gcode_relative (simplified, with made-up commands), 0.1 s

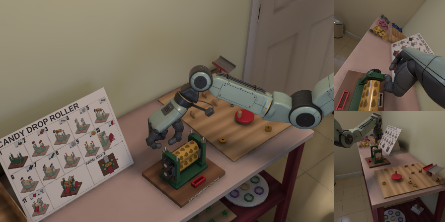R 609 441 168, 1 3 -100, 42 91 3, 10, tips 22 36 129, 23 77 131, 8 53 89, -13 48 80. Base. Camera -197 1321 1358, 51 -56 -66, -74 -67 0

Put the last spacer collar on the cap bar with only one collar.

G91 G1 X-0.7 Y-0.6 Z5.0 A0.0 B0.0 C0.0 S10.2
